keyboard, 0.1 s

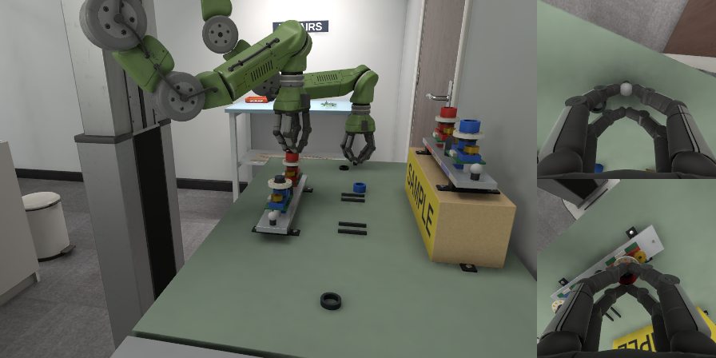R 57 229 922, 0 100 0, 71 -1 70, 0, tips 18 -5 147, 18 9 147, -18 6 148, -18 -7 148. L 289 339 1175, 0 100 0, 99 0 12, 13, tips 19 14 146, 18 -15 146, -18 -6 142, -18 5 142. Base. Camera 366, -1 33 95, 100 2 0

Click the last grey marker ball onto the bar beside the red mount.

R> f3 thumb 0 5 -3 index 0 -6 -4 middle 0 -7 -4 ring 0 8 -4 L> x13
